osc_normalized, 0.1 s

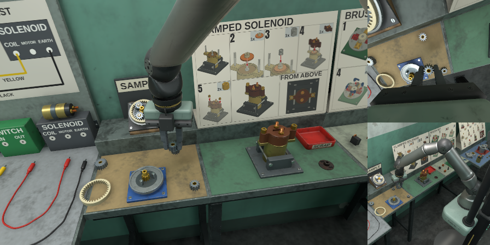R 516 291 101, 0 1 -100, -22 -98 -1, 25. Camera 55 283 488, 82 -5 -57, -11 -99 -7

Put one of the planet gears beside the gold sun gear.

[-0.068, 0.114, 0.024, -0.004, 0.005, -0.064, 0.73]
